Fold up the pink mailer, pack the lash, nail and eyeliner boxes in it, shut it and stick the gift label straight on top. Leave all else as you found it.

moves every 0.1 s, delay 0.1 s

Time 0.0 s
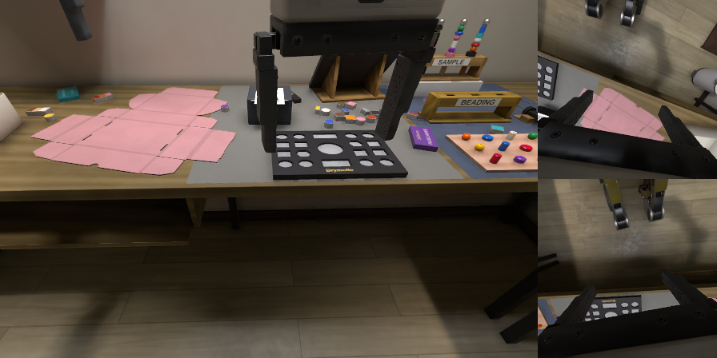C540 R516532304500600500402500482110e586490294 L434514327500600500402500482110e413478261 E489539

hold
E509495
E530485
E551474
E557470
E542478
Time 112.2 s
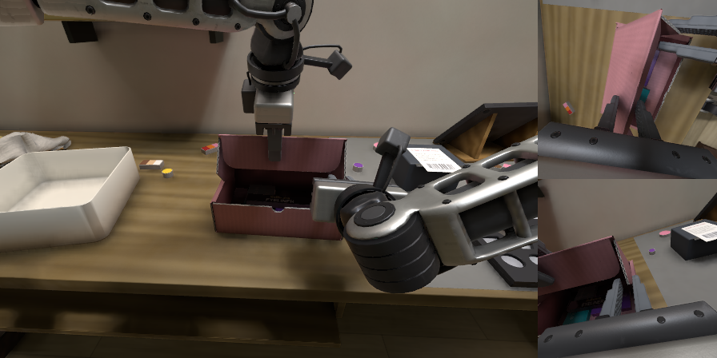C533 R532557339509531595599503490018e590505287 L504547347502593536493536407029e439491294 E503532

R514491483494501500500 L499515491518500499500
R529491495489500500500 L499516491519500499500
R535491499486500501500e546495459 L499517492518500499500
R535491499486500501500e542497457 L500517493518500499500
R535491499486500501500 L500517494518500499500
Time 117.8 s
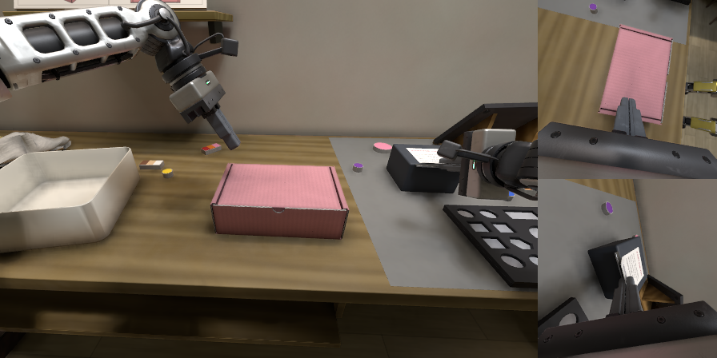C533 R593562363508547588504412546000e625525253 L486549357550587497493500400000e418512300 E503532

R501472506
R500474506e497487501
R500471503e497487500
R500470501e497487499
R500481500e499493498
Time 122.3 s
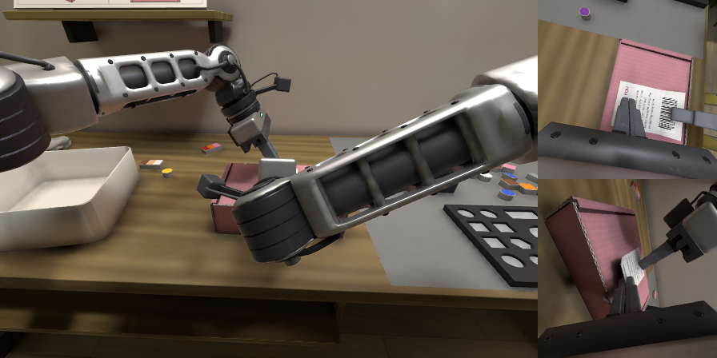C533 R506563341507546588503411546000e568508296 L507564360550587496493500400000e434518306 E503532

hold
R500497500499500500514
R500494497
R499491485e498490496
R499492471498500500500 L499504501
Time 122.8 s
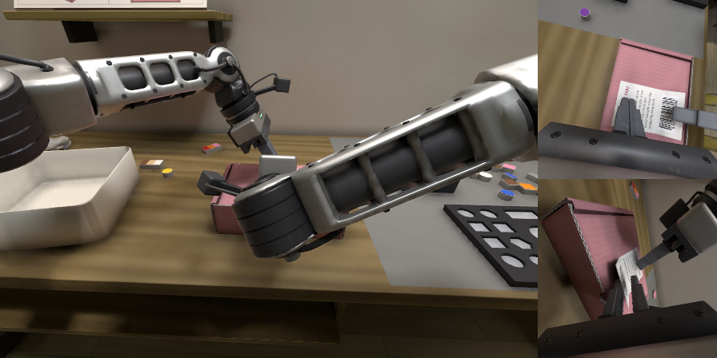C533 R506562342507547588503412547014e568507295 L507564360550586496493500400000e434518306 E503532

R509484470493500500500 L498497501
R522479477486500501526 L498490497
R535479485482500502500 L499488483e486486494
R544482492482500501500 L498495470
R548485497483500501500 L498509477
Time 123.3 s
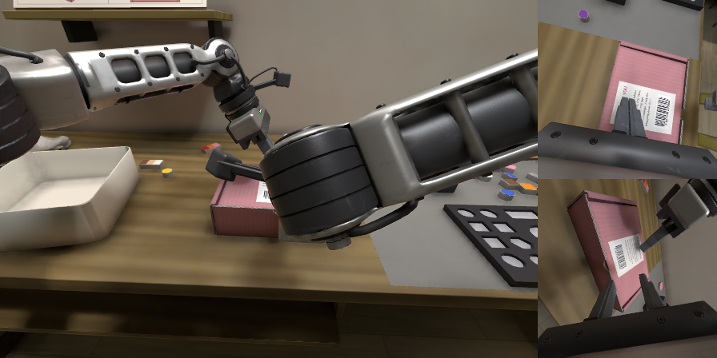C533 R514554328506562578505422562040e581501288 L507561357550587496493500400000e431516305 E503532

R548487499483501501500 L499517491
R549487500483501501500 L500514498
R545487499485500501500 L500505500
R528493500491500500500 L500497499
R509498500 L499489495
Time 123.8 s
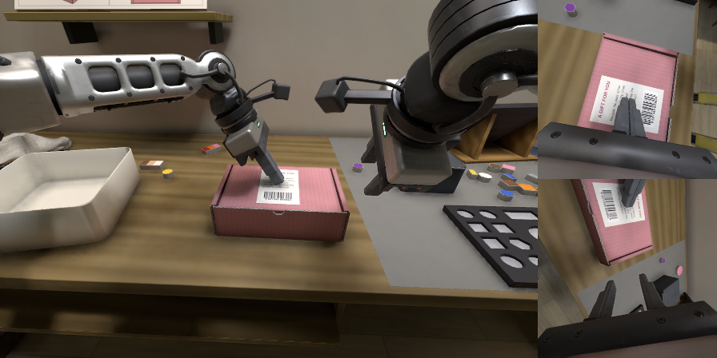C533 R540546327504583555507445583040e606505273 L506564351550586497493501400000e425516304 E503532

L498485482
R500500500500500500500 L498490471
L499506478
L499521492
L500518499
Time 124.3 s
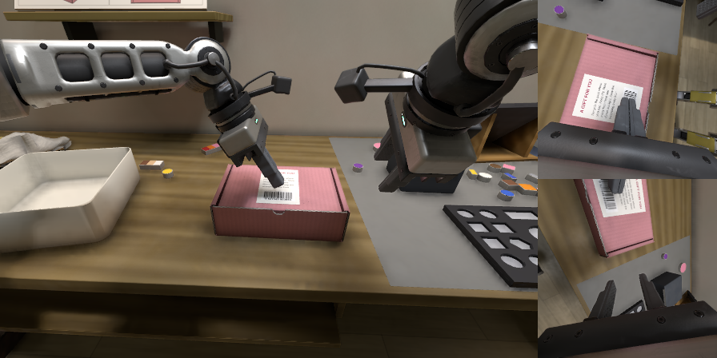C533 R543546327504585553506447585040e608505272 L506561342550587497493500400000e420512301 E503532

L500504500
L500493500e502494498
L497480501500501500540e501489496
L484469505
L469466511500500500500
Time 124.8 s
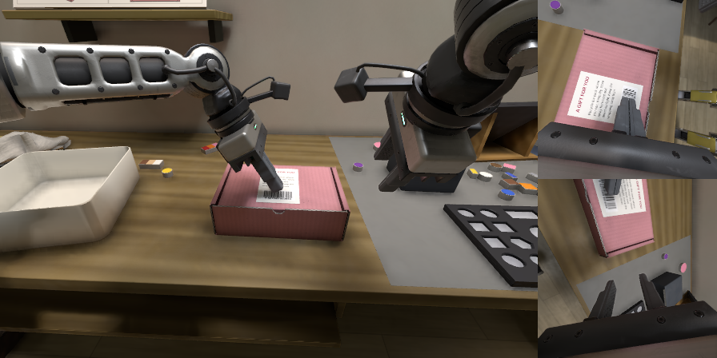C533 R543545327504585553506447585040e607505272 L505560341550587496492500400002e420511300 E503532

L462466514
L464468513
L478480508
hold
R500500500
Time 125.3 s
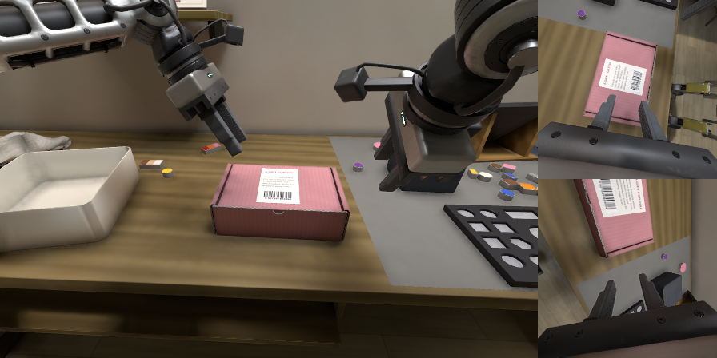C533 R543545327504585553506447584040e608505272 L489544347550586496492500400040e414508296 E503532

hold
hold
hold
hold
hold
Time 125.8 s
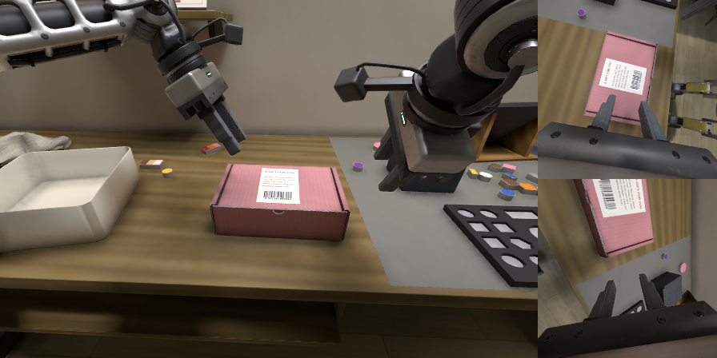C533 R542545327504585553506447585040e607505272 L489544347550587496492500400040e414508296 E503532

hold
hold
hold
hold
hold
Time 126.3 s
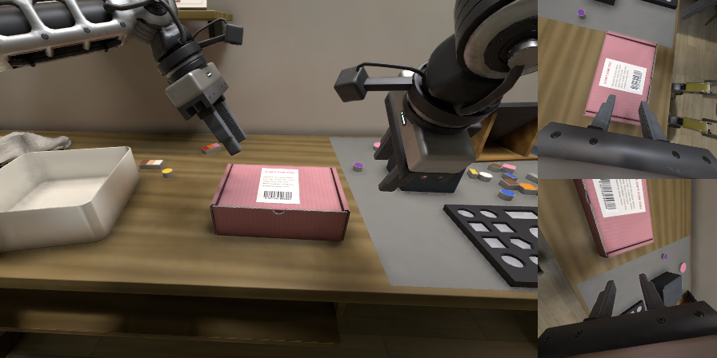C533 R542545327504585553506447584040e607505272 L489544347550587496492500400040e414508296 E503532

done
